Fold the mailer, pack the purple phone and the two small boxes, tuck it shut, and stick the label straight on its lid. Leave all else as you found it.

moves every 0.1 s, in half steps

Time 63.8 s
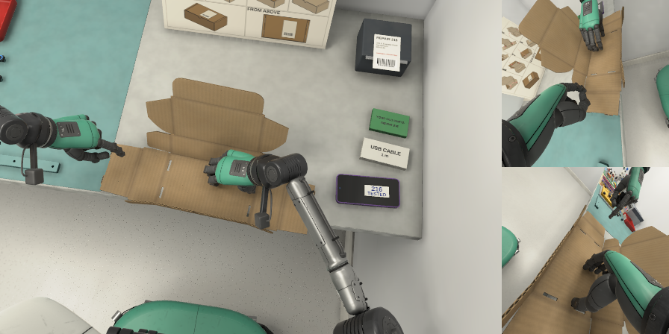C570 R493754333501600510403498525066t516506625i521585626m504589625r487590622l472590609e553705251 L420739346492600496409491460000t532422595i529391622m505460564r490463559l478462554e356693269

L514558580496478511500
Rt504508500i501506500 L509554562498482510500
R497528495i501507500 L505546539
R497522495t504507500i501508500 L502536519501494502500
R497514495 L498530505
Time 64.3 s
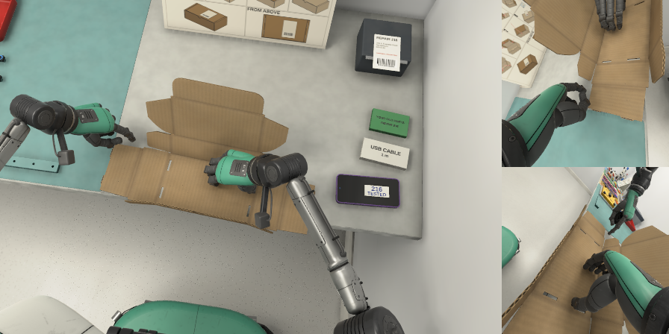C570 R494754333501600509403499525065t516507624i521586626m504589625r487590622l472590609e553705251 L421750356488599493414486450000t532422595i529390622m505460564r490463559l478462554e367698277

R497508495t503506501i501509500 L498528501
R496506495t503504501 L497520495
R498504496t502502500 L497510484
Rt502501500i500499499 L495502476
L495502471
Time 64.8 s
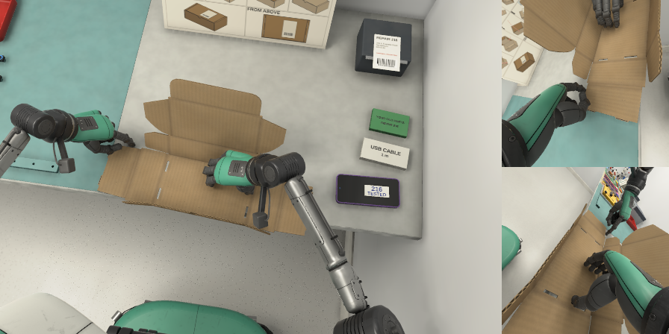C570 R493754333502600508403500525067t518510625i522593625m504589625r487590622l472590609e553705251 L420753353488599493414486450000t532422595i529389621m505460564r490463559l478462554e365699274

Rt501498500i499497500 L495502471
Rt500498500i499497500 L493502472
R500506500t499497500 L495480480
R500512500t499497500i500497501 L498440492
R502516499t499497500 L501428502
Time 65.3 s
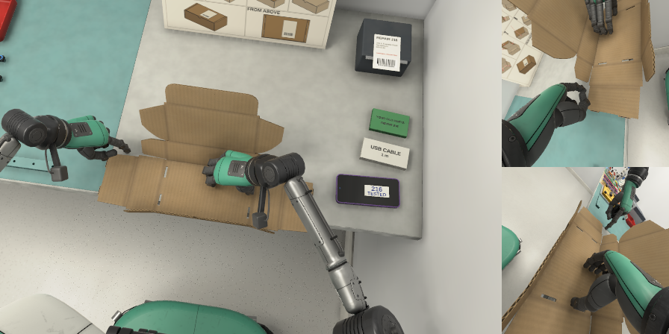C570 R493754333502600509403499525068t517506625i521589625m504589625r487590622l472590609e553705251 L419746349488599493414486450000t532422595i529390621m505460564r490463559l478462554e360697270

R504522498t498498499 L502454504
R504524500t498498500
Rt497498500
Rt497498500
Ri500501500
Ri500501499
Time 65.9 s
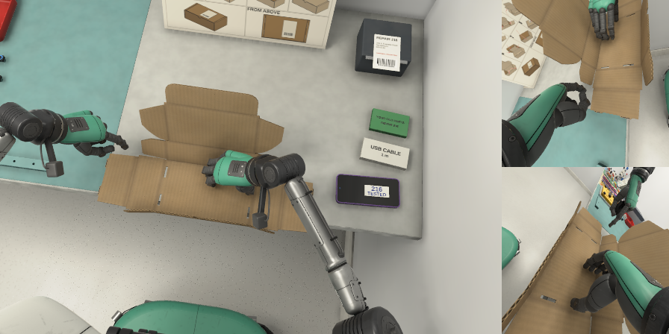C570 R493754333501600509403499525069t517505624i521588626m504589625r487590622l472590609e553705251 L420743349488599493414486450000t532422595i529390621m505460564r490463559l478462554e360696272

Rt496498499
Rt496497500
R506524499t495498500i500501500 L500502504
Rt495498500
Ri500502501
Rt495497500
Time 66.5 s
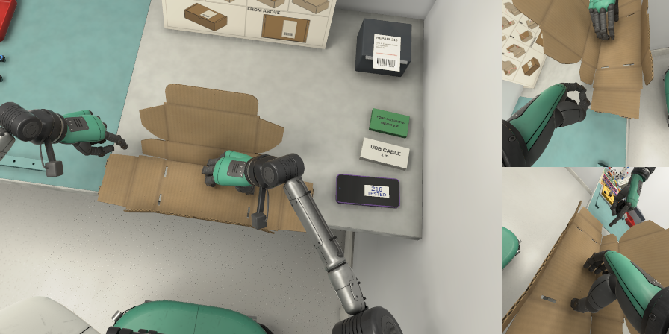C570 R492754333502600509403499525069t516505624i521588625m504589625r487590622l472590609e553705251 L419743349488599493414486450000t532422595i529390621m505460564r490463559l478462554e360696272

Rt494497500
L502502504
L503502507500502500500
Ri500503500 L506504522501514497500
Rt494497499 L509508538503528492500
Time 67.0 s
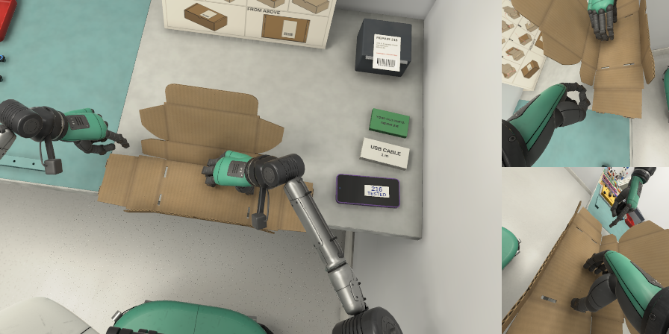C570 R492754333501600509403499525069t516505625i521588625m504589625r487590622l472590609e553705251 L420743351489599494411488455000t532422595i529390621m505460564r490463559l478462554e361696273

L515516550502534490500
Rt493496499i501504500 L523526553503532492500
L547532538502522495500
L563532517
L542516487500500500500
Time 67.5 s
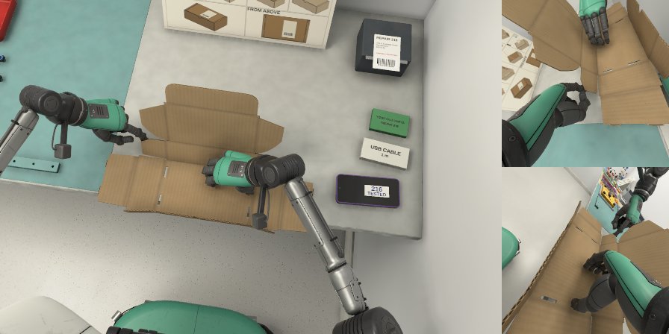C570 R492754333501600509403499526069t516505624i521588625m504589625r487590622l472590609e553705251 L430749359493600498404493473000t532422595i529390621m505460564r490463559l478462554e373697282

L507496463501492502500
Ri501505500 L493484443501484502500
Rt492496500 L503480437500476500500
L518482436499472498500
Rt492495499 L532486441499472498500
